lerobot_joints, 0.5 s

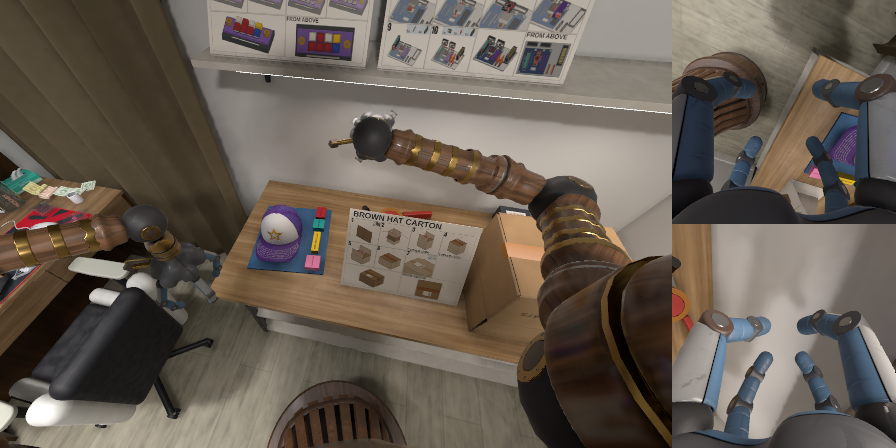R joints 50 72 -86 122 18 -99 111, 789 -265 446, 78 -33 -53, 23 -64 73, 53, tips 0 -36 179, 36 0 179, 0 36 179, -36 0 179. L joints 66 90 -115 123 79 -71 -77, 512 328 187, -7 0 -100, 70 71 -5, 100, tips 0 60 179, 60 0 179, 0 -60 179, -60 0 179. Torso joints 450. Base. Camera 113 -12 908, 61 -12 -78, -18 -98 0
{"right_j1.pos": 49.9, "right_j2.pos": 72.4, "right_j3.pos": -85.6, "right_j4.pos": 122.2, "right_j5.pos": 17.9, "right_j6.pos": -99.0, "right_j7.pos": 110.6, "right_grip.pos": 27, "right_thumb_x.pos": 0.0, "right_thumb_y.pos": -36.3, "right_thumb_z.pos": 179.0, "right_index_x.pos": 36.1, "right_index_y.pos": 0.1, "right_index_z.pos": 178.7, "right_middle_x.pos": -0.1, "right_middle_y.pos": 36.0, "right_middle_z.pos": 178.9, "right_ring_x.pos": -36.2, "right_ring_y.pos": 0.1, "right_ring_z.pos": 179.0, "left_j1.pos": 66.0, "left_j2.pos": 89.9, "left_j3.pos": -115.2, "left_j4.pos": 122.6, "left_j5.pos": 79.0, "left_j6.pos": -70.9, "left_j7.pos": -76.6, "left_grip.pos": 51, "left_thumb_x.pos": 0.0, "left_thumb_y.pos": 59.7, "left_thumb_z.pos": 178.6, "left_index_x.pos": 59.6, "left_index_y.pos": 0.0, "left_index_z.pos": 179.0, "left_middle_x.pos": -0.1, "left_middle_y.pos": -59.7, "left_middle_z.pos": 178.9, "left_ring_x.pos": -59.8, "left_ring_y.pos": 0.2, "left_ring_z.pos": 178.7, "t1.pos": 450.2, "forward.pos": 0.0, "left.pos": 0.0, "turn_left.pos": 0.0}

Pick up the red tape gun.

{"right_j1.pos": 66.5, "right_j2.pos": 68.3, "right_j3.pos": -84.3, "right_j4.pos": 130.8, "right_j5.pos": 34.8, "right_j6.pos": -99.6, "right_j7.pos": 103.5, "right_grip.pos": 27, "right_thumb_x.pos": 0.0, "right_thumb_y.pos": -36.4, "right_thumb_z.pos": 179.1, "right_index_x.pos": 36.0, "right_index_y.pos": 0.1, "right_index_z.pos": 178.7, "right_middle_x.pos": -0.1, "right_middle_y.pos": 36.2, "right_middle_z.pos": 179.0, "right_ring_x.pos": -36.4, "right_ring_y.pos": 0.1, "right_ring_z.pos": 179.1, "left_j1.pos": 65.9, "left_j2.pos": 90.0, "left_j3.pos": -115.1, "left_j4.pos": 122.5, "left_j5.pos": 79.2, "left_j6.pos": -71.0, "left_j7.pos": -76.6, "left_grip.pos": 51, "left_thumb_x.pos": 0.0, "left_thumb_y.pos": 60.2, "left_thumb_z.pos": 178.8, "left_index_x.pos": 59.9, "left_index_y.pos": 0.0, "left_index_z.pos": 179.7, "left_middle_x.pos": -0.1, "left_middle_y.pos": -59.1, "left_middle_z.pos": 178.6, "left_ring_x.pos": -60.1, "left_ring_y.pos": 0.3, "left_ring_z.pos": 179.3, "t1.pos": 449.3, "forward.pos": 0.0, "left.pos": 0.0, "turn_left.pos": 0.0}
